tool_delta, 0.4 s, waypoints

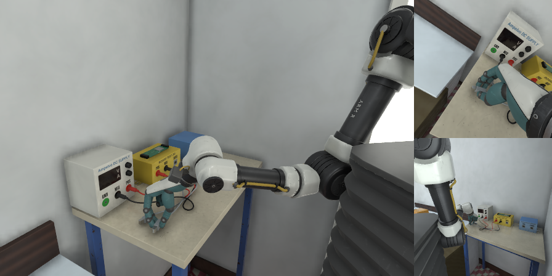R -107 417 530, -7 99 -16, -91 1 41, 7, tips 15 36 124, 27 55 125, 7 59 125, -10 43 56, -22 41 51. Camera 442, 1 33 94, 100 -4 0

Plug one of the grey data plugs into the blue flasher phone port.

R503500479500500500493t508534483i493482491m498483491r500500500l500500500
